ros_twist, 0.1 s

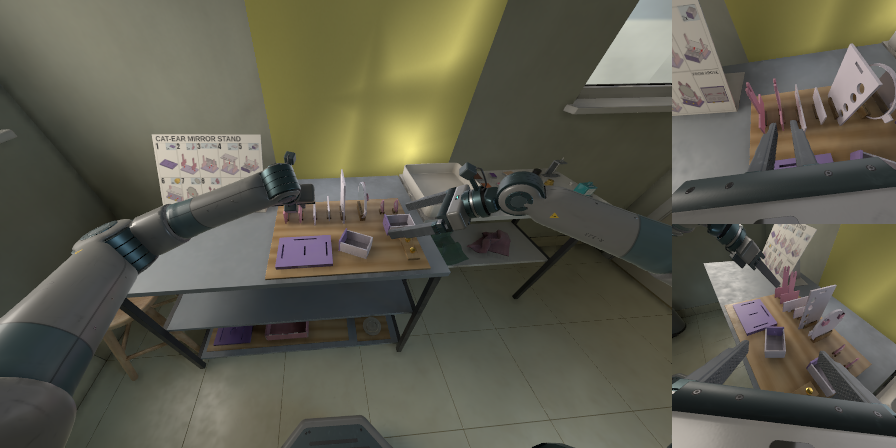R 601 -218 178, 45 65 -62, 82 -57 0, 128. L 737 88 137, 68 -1 -74, 1 -100 2, 24. Base. Head -3 42. Camera 139 -7 589, 74 -4 -67, -5 -100 0

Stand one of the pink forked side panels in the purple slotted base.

right_twist: {linear: {x: 0.000, y: 0.000, z: 0.000}, angular: {x: 0.00, y: 0.00, z: 0.00}}
right_gripper: {position: 0.128}
left_twist: {linear: {x: 0.013, y: -0.007, z: 0.006}, angular: {x: 0.00, y: 0.00, z: 0.00}}
left_gripper: {position: 0.024}
cmd_vel: {linear: {x: 0.000, y: 0.000}, angular: {z: 0.00}}
head: {pan: 0.00, tilt: 0.00}
